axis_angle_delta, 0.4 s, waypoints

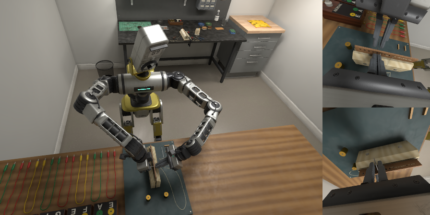R 522 -34 959, 0 31 -95, -100 1 0, 11. L 523 18 956, -1 -77 -64, -100 1 0, 1. Base. Camera 915 -106 1808, -67 19 -72, 20 98 7

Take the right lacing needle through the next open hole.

right position: 0.0 1.3 0.1; rotation: -1.00 0.01 0.00 16.3
left position: 0.0 0.0 0.0; gripper: 0.0
base: 0.0 0.0 0.0
